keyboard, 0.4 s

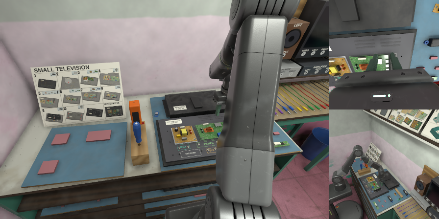R 287 549 606, 0 100 0, 98 0 18, 36. Base. Camera 637, 0 66 75, 100 0 0

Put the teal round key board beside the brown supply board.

> a44 w79 q2
